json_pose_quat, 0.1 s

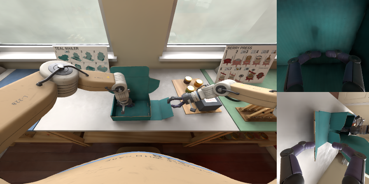R 409 -209 864, 1 79 -61, -4 61 79, 42, tips 0 -28 127, 0 31 131. L 430 86 797, 19 1 -98, 0 100 0, 10, tips 0 15 125, 0 -12 126. Base. Head 0 52. Camera 92 -4 1404, 62 0 -78, 0 -100 0
{"right": {"position": [0.409, -0.209, 0.864], "rotation": [0.014, -0.014, 0.897, 0.441], "gripper": 0.042, "thumb": [0.000, -0.028, 0.127], "index": [0.000, 0.031, 0.131]}, "left": {"position": [0.430, 0.086, 0.797], "rotation": [0.093, -0.002, 0.996, 0.002], "gripper": 0.010, "thumb": [0.000, 0.015, 0.125], "index": [0.000, -0.012, 0.126]}, "base": [0.000, 0.000, 0.000], "head": [0.001, 0.901]}

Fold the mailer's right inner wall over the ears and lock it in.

{"right": {"position": [0.410, -0.189, 0.884], "rotation": [0.000, -0.008, 0.861, 0.508], "gripper": 0.040, "thumb": [0.000, -0.025, 0.128], "index": [0.000, 0.031, 0.130]}, "left": {"position": [0.429, 0.086, 0.788], "rotation": [0.092, -0.002, 0.996, 0.000], "gripper": 0.016, "thumb": [0.000, 0.017, 0.129], "index": [0.000, -0.016, 0.130]}, "head": [0.004, 0.899]}
